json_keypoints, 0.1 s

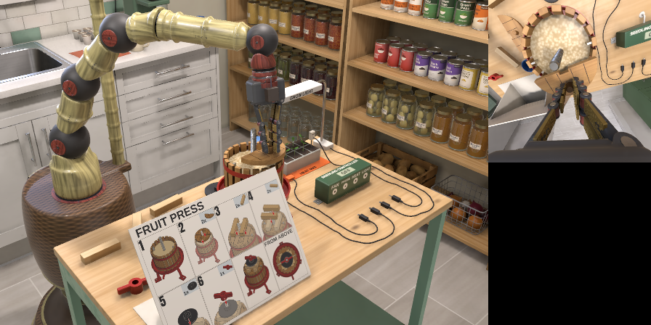R 662 299 283, 19 -6 -98, 31 95 0, 14. Base. Camera 1558 -581 948, -65 57 -50, 66 75 -1
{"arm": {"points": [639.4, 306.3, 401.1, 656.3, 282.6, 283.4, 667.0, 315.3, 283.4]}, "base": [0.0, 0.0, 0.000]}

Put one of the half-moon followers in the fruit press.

{"arm": {"points": [625.6, 306.7, 394.4, 642.6, 285.0, 276.7, 652.4, 311.8, 276.7]}, "base": [-0.1, 0.0, 0.000]}
